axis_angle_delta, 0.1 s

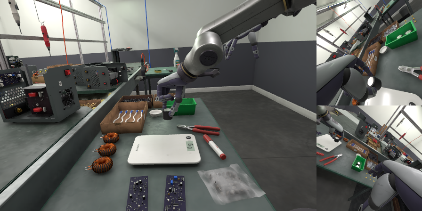R 532 0 265, 0 0 -100, 95 31 0, 106, tips 16 -12 136, 28 115 137, 5 116 138, -18 116 134. L 698 431 120, 21 14 -97, -92 36 -15, 8, tips 17 -29 137, 25 -75 138, 5 -31 79, -11 -28 71. Camera 394 938 339, 53 -79 -32, -84 -54 -6

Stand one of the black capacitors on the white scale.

right position: 0.0 0.0 0.0; rotation: -1.00 -0.02 -0.07 0.1
left position: -2.4 4.8 -0.2; rotation: 0.23 0.95 -0.22 0.2; gripper: 0.0; thumb: 0.2 -1.0 -0.2; index: -0.1 0.9 -0.2; middle: 0.0 0.0 0.0; ring: 0.0 0.0 0.1
